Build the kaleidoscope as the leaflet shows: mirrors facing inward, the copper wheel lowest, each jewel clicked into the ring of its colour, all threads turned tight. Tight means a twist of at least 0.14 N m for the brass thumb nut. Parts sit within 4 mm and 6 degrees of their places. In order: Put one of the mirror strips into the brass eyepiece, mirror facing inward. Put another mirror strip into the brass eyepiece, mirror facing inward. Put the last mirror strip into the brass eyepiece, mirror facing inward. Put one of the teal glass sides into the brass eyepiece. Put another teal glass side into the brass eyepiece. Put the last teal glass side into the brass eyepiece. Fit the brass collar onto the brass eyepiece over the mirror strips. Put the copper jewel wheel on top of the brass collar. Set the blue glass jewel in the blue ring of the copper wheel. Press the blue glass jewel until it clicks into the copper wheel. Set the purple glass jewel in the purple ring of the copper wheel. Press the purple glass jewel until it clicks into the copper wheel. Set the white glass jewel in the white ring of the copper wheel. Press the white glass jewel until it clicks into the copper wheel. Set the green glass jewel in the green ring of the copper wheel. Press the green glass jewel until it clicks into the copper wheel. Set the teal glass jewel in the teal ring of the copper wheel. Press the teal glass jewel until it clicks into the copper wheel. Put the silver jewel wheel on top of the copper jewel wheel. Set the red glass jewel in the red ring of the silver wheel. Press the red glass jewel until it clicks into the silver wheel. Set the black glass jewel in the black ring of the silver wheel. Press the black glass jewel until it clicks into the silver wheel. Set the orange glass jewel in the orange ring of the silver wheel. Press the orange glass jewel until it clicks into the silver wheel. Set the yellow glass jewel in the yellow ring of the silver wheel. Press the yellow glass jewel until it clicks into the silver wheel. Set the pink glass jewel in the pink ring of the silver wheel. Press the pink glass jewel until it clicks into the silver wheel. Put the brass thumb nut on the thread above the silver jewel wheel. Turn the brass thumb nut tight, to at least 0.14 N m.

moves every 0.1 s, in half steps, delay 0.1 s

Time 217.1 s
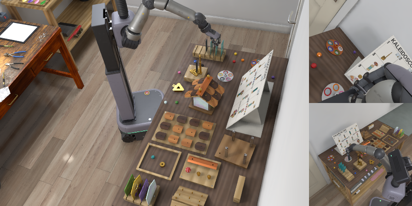C550 R549825628500600500591500459000t513534605i520545605m506545605r491536547e459755653

B508543457
B509549451
B511554445
B513558440
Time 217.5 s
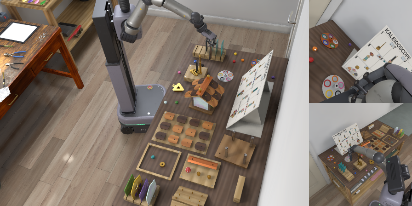C550 R543824627500600500585500447000t513534605i520545605m506544605r491537547e457755664

B513563436
B514566432
B515569429
B516570427
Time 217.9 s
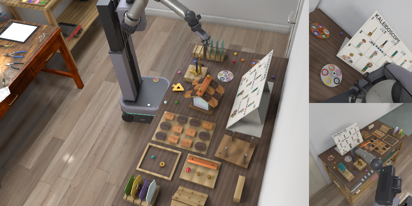C550 R534824628500600500573500432000t513534605i520545605m506544605r491537547e457755680

B516572427
B516572426
B516572426
B515570428
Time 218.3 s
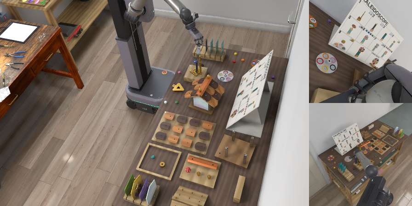C550 R523824631500600500555500416000t513534605i520545605m506544605r491537547e461755702

B515568430
B514565433
B513562437
B512557441
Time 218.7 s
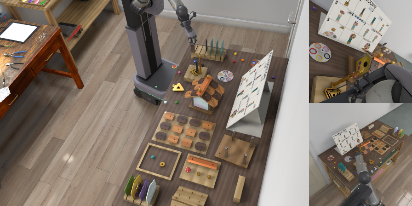C550 R515824636500600500537500407000t513534605i520545605m506544605r491537547e468755717

B511552446
B509547452
B507541459
B506534465
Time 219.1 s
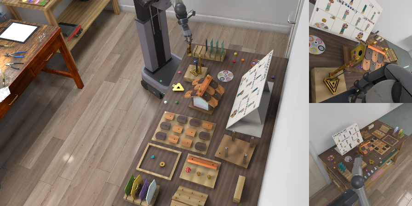C550 R510824640500600500523500403000t513534605i520545605m506544605r491537547e476755727

B505527472
B504520479
B502513487
hold
